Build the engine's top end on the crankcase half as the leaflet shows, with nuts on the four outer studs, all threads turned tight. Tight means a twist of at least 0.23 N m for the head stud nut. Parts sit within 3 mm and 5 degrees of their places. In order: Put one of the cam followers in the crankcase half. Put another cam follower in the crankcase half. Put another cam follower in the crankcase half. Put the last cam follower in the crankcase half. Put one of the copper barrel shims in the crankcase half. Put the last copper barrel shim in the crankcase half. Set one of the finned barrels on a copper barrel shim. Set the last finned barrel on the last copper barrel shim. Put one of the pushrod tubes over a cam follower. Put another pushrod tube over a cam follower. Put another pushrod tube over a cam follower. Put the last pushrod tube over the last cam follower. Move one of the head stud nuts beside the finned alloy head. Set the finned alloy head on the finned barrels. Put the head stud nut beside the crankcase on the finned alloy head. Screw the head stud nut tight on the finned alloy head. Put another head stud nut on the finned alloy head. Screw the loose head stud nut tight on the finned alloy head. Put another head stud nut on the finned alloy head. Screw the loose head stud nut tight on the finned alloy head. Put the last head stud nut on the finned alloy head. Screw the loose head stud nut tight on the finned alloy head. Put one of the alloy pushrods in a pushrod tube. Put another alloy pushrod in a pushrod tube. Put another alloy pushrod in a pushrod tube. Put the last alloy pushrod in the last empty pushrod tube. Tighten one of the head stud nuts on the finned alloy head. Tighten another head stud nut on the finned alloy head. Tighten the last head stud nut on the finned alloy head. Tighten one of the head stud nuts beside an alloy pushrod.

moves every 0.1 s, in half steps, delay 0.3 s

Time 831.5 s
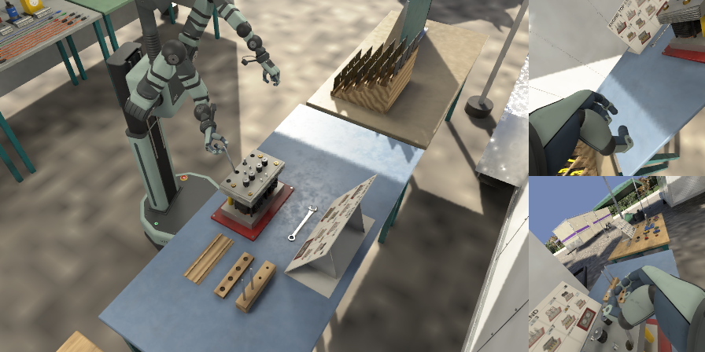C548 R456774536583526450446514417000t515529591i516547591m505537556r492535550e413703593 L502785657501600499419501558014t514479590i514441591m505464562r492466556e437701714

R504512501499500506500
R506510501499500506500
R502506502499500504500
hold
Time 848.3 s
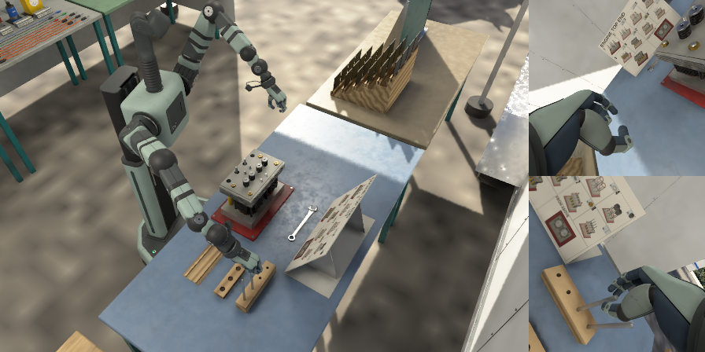C548 R481811432502600501595499468015t513525604i520553605m505554605r492534556e412737487 L508785609501600500419501559014t514479590i514441591m505464562r492466556e443701666

Rt500504500m500496500
Rt500502500i500499500m500499500
Rt500504499i499497499m500498499r500500499
Rt500509497i499495498m500496498r500500498
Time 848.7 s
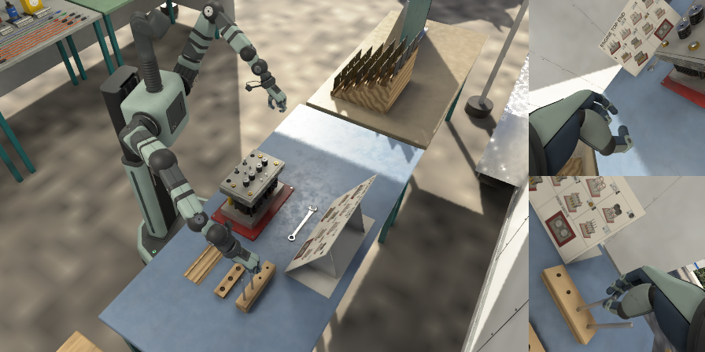C548 R481811432502600501595499468006t513529604i520547605m505549605r492534556e412737487 L508785609501600500419501559014t514479590i514441591m505464562r492466556e443701666

Rt501513495i498493497m500494497r500500497
R498496502i499495498m499493497
R498480502t500509497r500500498
R499464504498498500500r500500498
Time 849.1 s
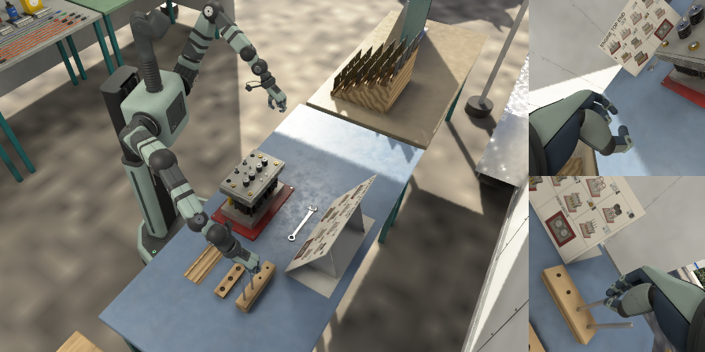C548 R481811432502600501595499468000t514533603i519543604m506549605r492534554e412737487 L508785609501600500419501559014t514479590i514441591m505464562r492466556e443701666

R499456504r500500498
R499456504r500500498
R499458504i499497499r500500498
R500464502
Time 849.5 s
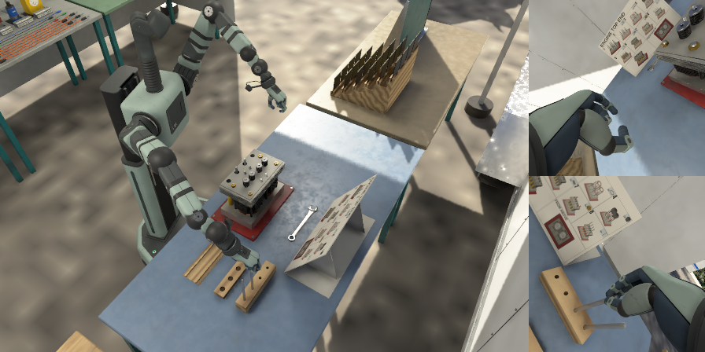C548 R481805432502600500595498469000t514533603i519542604m504548605r492534551e412734487 L508785609501600500419501559014t514479590i514441591m505464562r492466556e443700666

R498478502m500493497r500501498
hold
hold
R499498504
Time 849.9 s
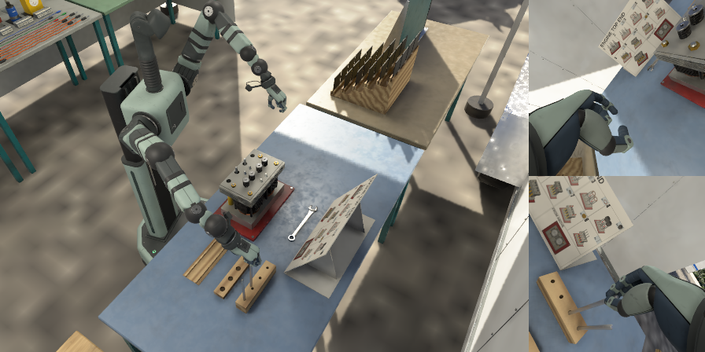C548 R481798432502600500595498469000t514533603i519542604m504548605r492534549e411731488 L508785609501600500419501559014t514479590i514441591m505464562r492466556e443701666

R499496504t499508497r500501499
R497494504
R497490504500498500500
R497482506500496500500r500501499
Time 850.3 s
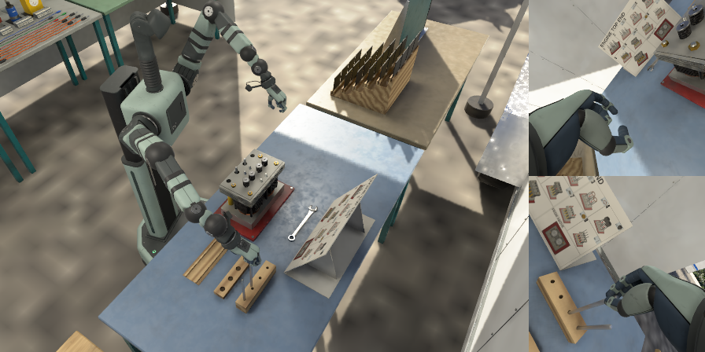C548 R481798432502600500595498469000t514533604i519542604m504548605r492535548e411731488 L508785609501600500419501559014t514479590i514441591m505464562r492466556e443701666

R497474508500496498500t498508497
R496464513500494498500
R495454519500490500500
R493444529500486502500
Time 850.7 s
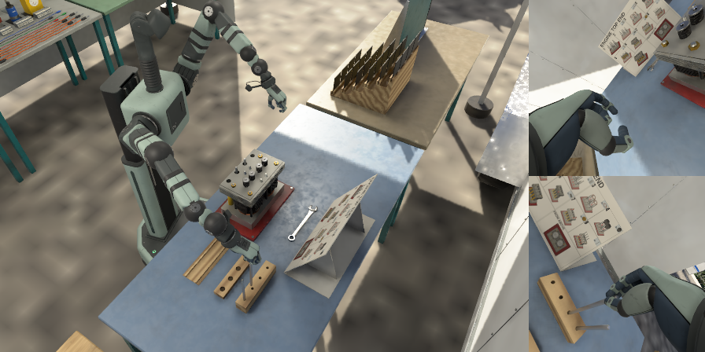C548 R481795432502600501596498471000t513533604i519542604m504548605r492536547e410730489 L508785609501600500419501559014t514479590i514441591m505464562r492466556e443701666

R491440539500484500500
R488440551500484500500
R484440560500482500500
R482444572500480500500
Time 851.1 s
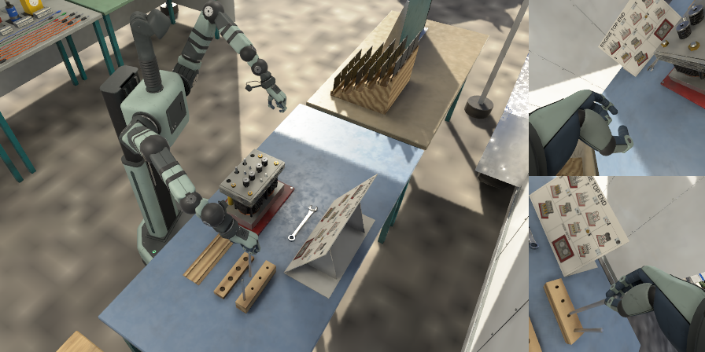C548 R480784438502600501598498481000t513533604i519542604m504548605r492536547e407723491 L508785609501600500419501559014t514479590i514441591m505464562r492466556e443700666

R481450580500480500500
R478458585500482500500
R477464589500482500500
R476470593500482502500
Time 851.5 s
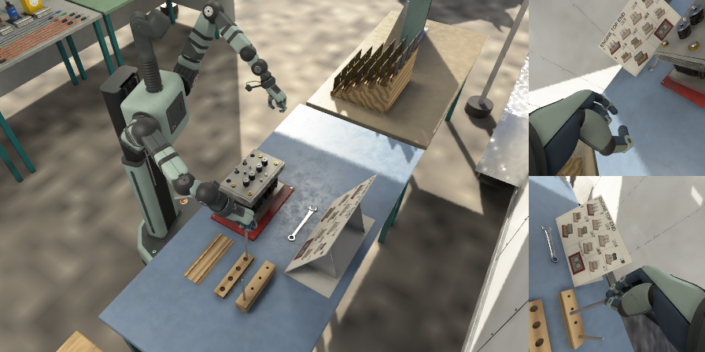C548 R477772453503600501600497495000t513533604i519542604m504548605r492536547e401710499 L508785609501600500419501559014t514479590i514441591m505464562r492466556e443701666

R474474595500482502500
R476474595500482500500
R476474595502482500500t498507497
R474476597502482500500
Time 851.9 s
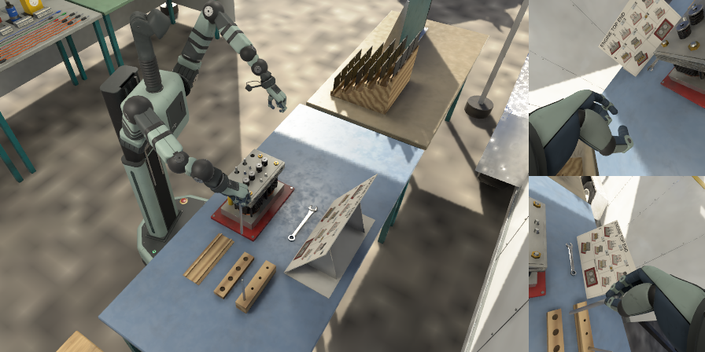C548 R472766473502600501600498509000t513533604i519542604m504548605r492536547e395699512 L508785609501600500419501559014t514479590i514441591m505464562r492466556e443701666

R474478595500482500500
R476478595500482500500e502480575
R476480595500482502500t499510497e529488594
R477486589502482502500e534496591
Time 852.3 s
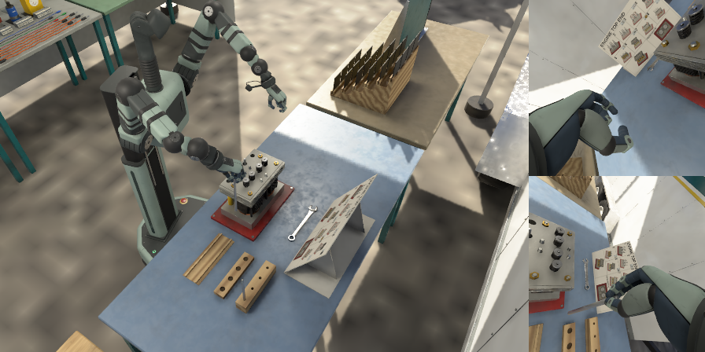C548 R466760494502600501597497523000t513533603i519541603m504548605r492536547e388692525 L508785609501600500419501559014t514479590i514441591m505464562r492466556e443701666

R478490584502484500500m500493496e531504580
R480496574502484500500e525508569
R482500562502484500500t498508497m500493497e519510554
R484506548500488500500t498507498i500498500e516508539
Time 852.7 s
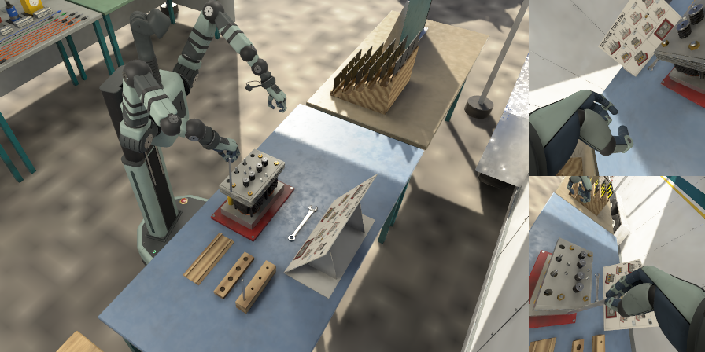C548 R461757514502600501594498535000t513533604i519541604m504548605r492536547e394691545 L508785609500600500419501559014t514479590i514441591m505464562r492466556e443701666

R488510535500490500500t498506498i500499500e512506526
R492510523500492500500e508504513
R493508515502494502500t498505498m501495498e507504505
R495506507t499503498i500501500m501496498r500500501
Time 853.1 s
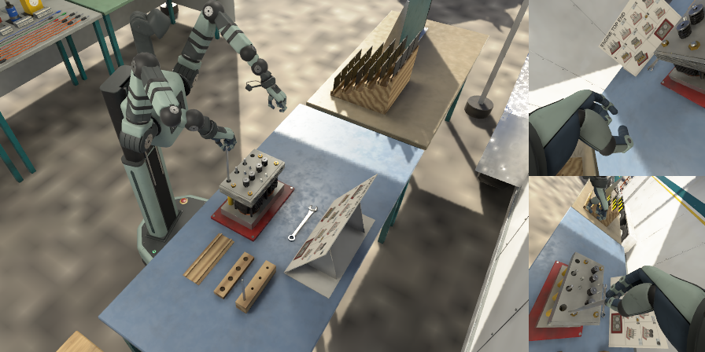C548 R459758526502600501590498544000t512532604i519541604m504548605r492536547e396692556 L508785609501600500419501559014t514479590i514441591m505464562r492466556e443701666

R496506501500498500500t499503499r500499501
Rt500503499m500497498r500499502
Rt500506498m499496498
Rt500508498i500499500m499495498
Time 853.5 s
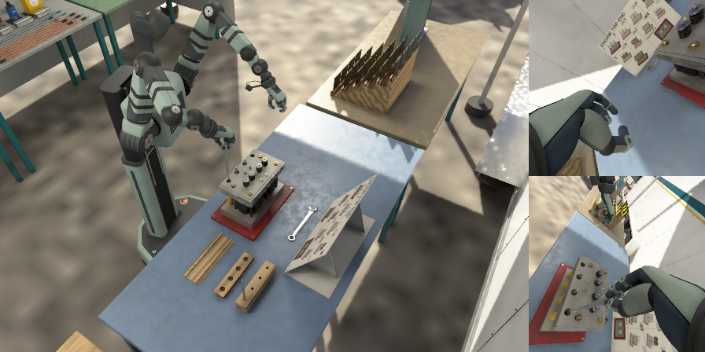C548 R458760528501600502588498547001t512531604i519542604m506548605r492536547e397693557 L508785609500600500419501559014t514479590i514441591m505464562r492466556e443701666

Ri500498500r500500499
Rt500508497i500498499m500494497
Rm500493497r500501499
R496500499t500505499i500499500m500494498
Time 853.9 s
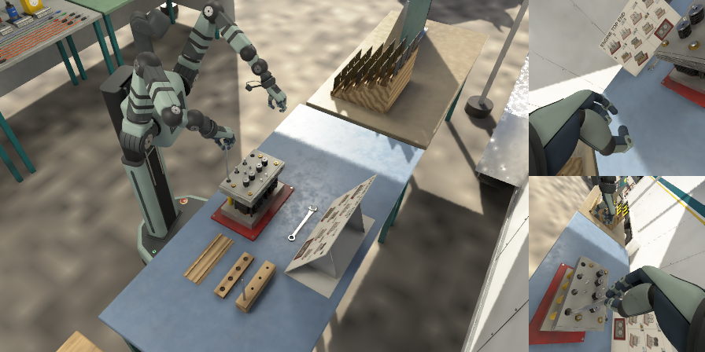C548 R458760528501600501588498547000t512532604i519542604m505548605r492536548e397693557 L508785609501600499419501559014t514479590i514441591m505464562r492466556e443701666

R496500497t500504499
R497500495t500505498
Rt500504499i500501500m499495498
Rt500503499m500496498r500499501
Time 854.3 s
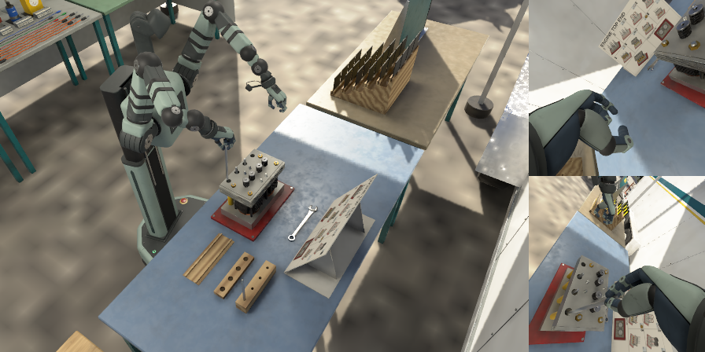C548 R458760528501600502588498547000t512532604i519541604m506548605r492536547e397693557 L508785609501600499419501559014t514479590i514441591m505464562r492466556e443701666

Rt500502500m500497499r500499502
Rt500502500i500502501m500498499r500499503
Rt500502500r500499503
Rt500502499r500499503
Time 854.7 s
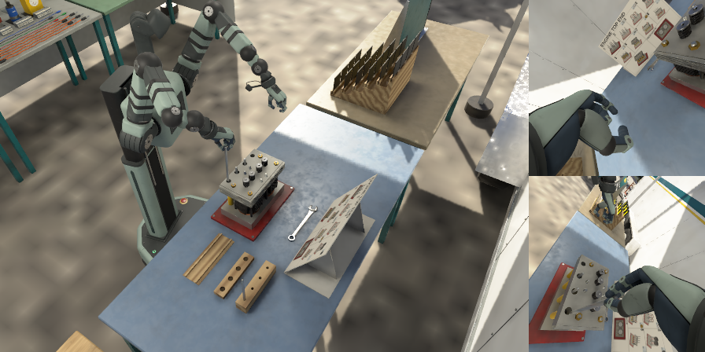C548 R458760527501600502588498547001t513531604i519542604m506547605r492536548e397693556 L508785609501600500419501559014t514479590i514441591m505464562r492466556e443701666

Rt500501499m500498499
Rr500499502
Ri501500500
R496500501t500503500
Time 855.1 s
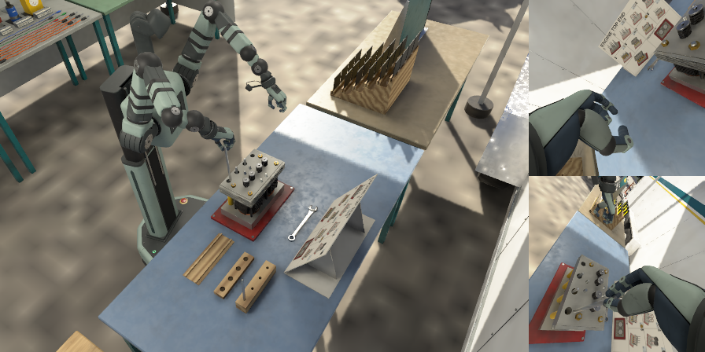C548 R458760527501600501588498547002t513530605i519544605m505548605r492534552e397693556 L508785609501600500419501559014t514479590i514441591m505464562r492466556e443701666

Rt500504499i500499499
R496500501
R495502503m500497499r500501499
R495502503
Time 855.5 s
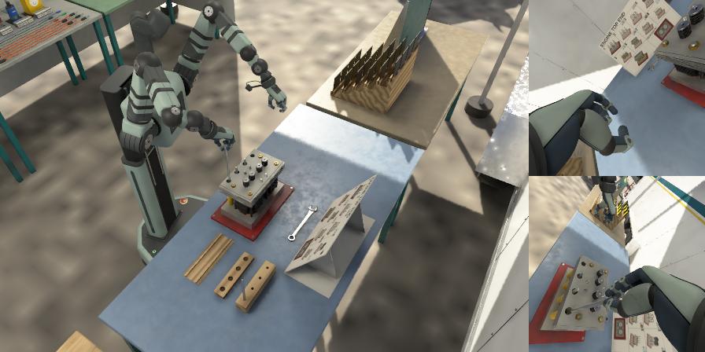C548 R458761527501600501588498547002t513531605i520543605m506548605r492534553e397693557 L508785609501600500419501559014t514479590i514441591m505464562r492466556e443701666

R497502504
R497502504t500504499i500499500m499496498
R495502503r500500499
hold
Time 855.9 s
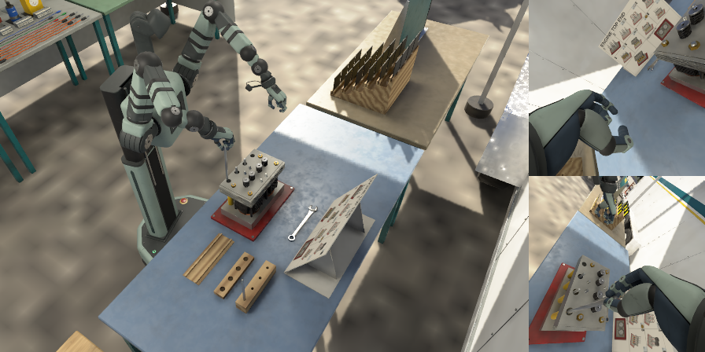C548 R457761528501600501588498547001t513531604i519543604m506548606r492535552e397693557 L508785609501600499419501559014t514479590i514441591m505464562r492466556e443701666

R496500501
Rt500503500m500497499
Ri500501501
Rt499502499r500500501
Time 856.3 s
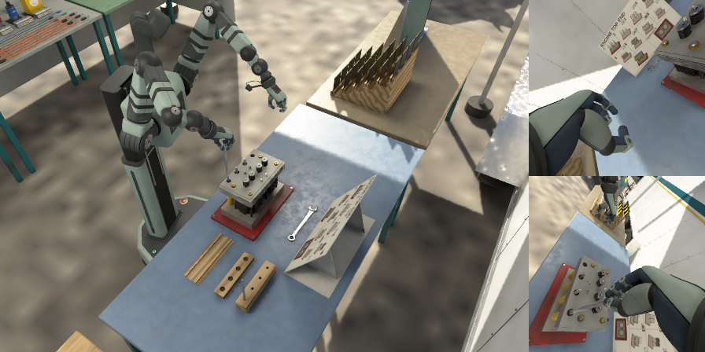C548 R457762529501600501588498547001t513531604i519542604m505547605r492535551e397693558 L508785609501600500419501559014t514479590i514441591m505464562r492466556e443701666

Rm500498499
R498502500t499501499
R498508498r500500501
R498514498r500499502e500498490
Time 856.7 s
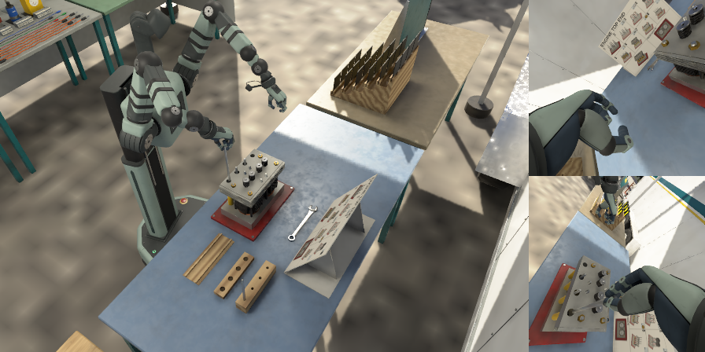C548 R457762529501600501588498547002t513531605i520543605m505548606r492535552e397693558 L508785609501600499419501559014t514479590i514441591m505464562r492466556e443701666

R498518498i500501500e496496487
R496516499e499498492
Rt499501500
R498502500
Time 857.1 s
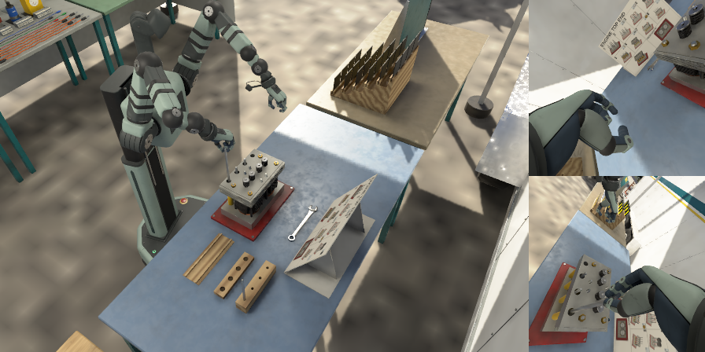C548 R457765529501600501588498547002t513530604i519543605m505547605r492534554e397693556 L508785609501600499419501559014t514479590i514441591m505464562r492466556e443701666

hold
hold
R512502504499500504500m500499500
R525506506498500510500
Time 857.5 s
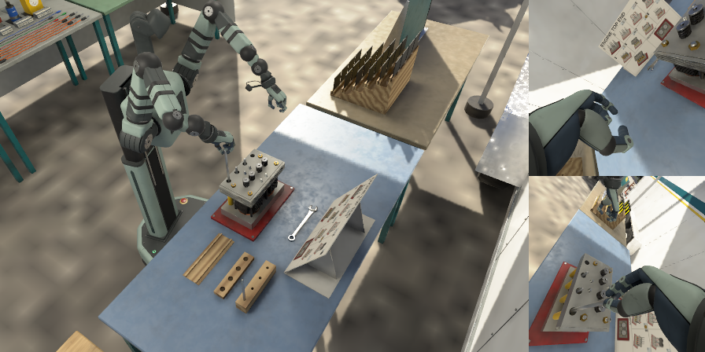C548 R457766529501600502588498547003t513530605i519544605m505547605r492534554e397693556 L508785609501600499419501559014t514479590i514441591m505464562r492466556e443701666

R531508507496500512500r500500501
R531508507496498512500
R527508507498498512500e521506485
R523508506498500510500e512502480
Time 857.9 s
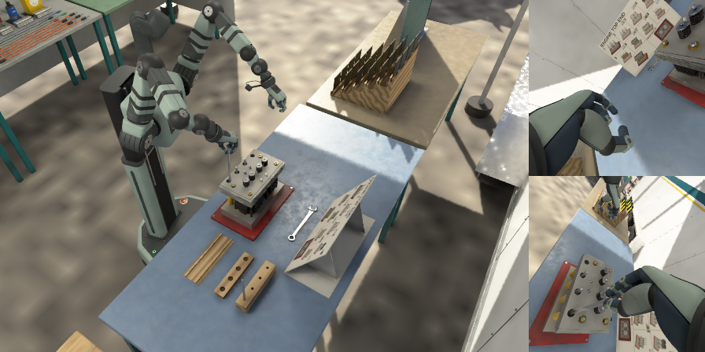C548 R462767530495600500588504547003t513530605i519544605m505548606r492534554e401694556 L508785609501600500419501559014t514479590i514441591m505464562r492466556e443701666

R512510502499500506500
R498514500
R492518499
R490518498499500496500
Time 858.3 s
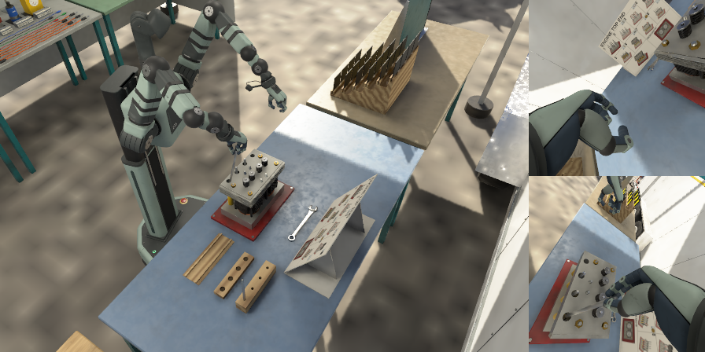C548 R467770531487599498587512548003t513530605i519544605m505548606r492534555e405695553 L508785609501600500419501559014t514479590i514441591m505464562r492466556e443701666

R486516498501500494500
R485512495501500494500
R488506496
R494500499500500498500
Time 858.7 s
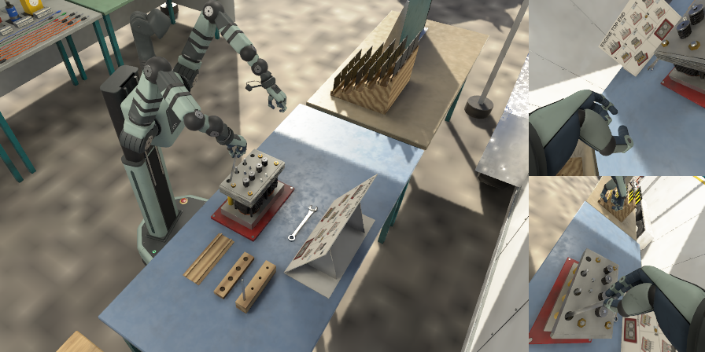C548 R466774531489599498587510548003t513530605i519544605m505548606r492534555e405696554 L508785609501600499419501559014t514479590i514441591m505464562r492466556e443701666

R498498500
hold
R496500499500500498500t500501500
R483504495502500490500
